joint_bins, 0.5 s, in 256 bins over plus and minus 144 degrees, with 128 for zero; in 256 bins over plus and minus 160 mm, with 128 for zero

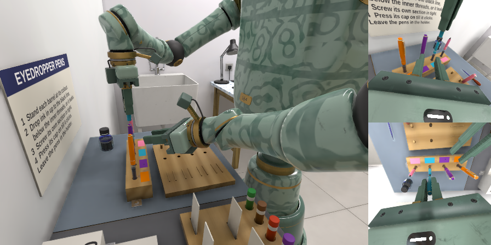R joints 57 11 -55 86 106 -142 -78, 470 -57 183, 0 0 -100, -18 98 0, 11. L joints 57 38 -110 114 -28 -55 -61, 415 22 129, 72 -62 -30, -65 -76 1, 26. Torso joints 449. Base. Camera 451 496 367, -23 -89 -39, -97 25 0

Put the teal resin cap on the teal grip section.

127 128 128 128 126 129 127 0 128 128 128 128 128 128 128 60 128 128 128 128
